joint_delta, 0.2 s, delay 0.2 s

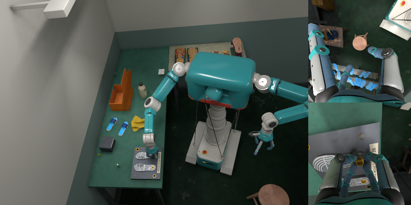R joints 53 35 -32 64 -128 97 149, 572 -315 46, 1 0 -100, 59 81 1, 24, tips 0 -17 123, 19 0 123, 0 20 123, -18 0 123. L joints 65 92 -62 136 -96 78 -50, 361 349 187, 18 4 -98, -35 -93 -10, 56, tips 0 35 123, 96 0 109, 0 -35 123, -93 0 111. Torso joints 392. Base. Camera 1225 199 1598, -54 -34 -77, -38 92 -14

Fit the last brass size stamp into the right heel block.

R511506504512507519507499t500499500i499500500m500498500r499500500 L500500500500500500500499i500500501m500500500r496500496 B500500500
